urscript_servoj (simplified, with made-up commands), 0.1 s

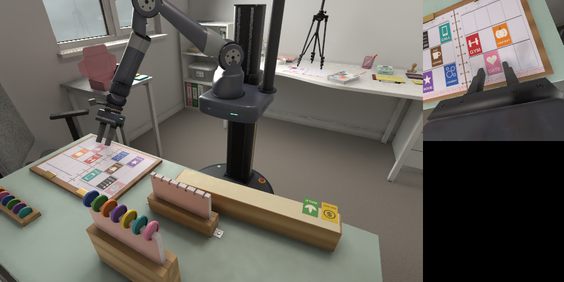R joints 47 62 85 81 27 60, 513 -337 813, 61 0 -79, 0 -100 0, 42. Torso joints 540. Base. Camera 977 420 1293, -74 -41 -53, -48 88 -1
servoj([0.8161, 1.0879, 1.4902, 1.4118, 0.4665, 1.0481])
rq_move(159)
set_torso([0.540])
set_base([0.000, 0.000, 0.0000])

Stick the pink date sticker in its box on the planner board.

servoj([0.8140, 1.0826, 1.4910, 1.4038, 0.4663, 1.0594])
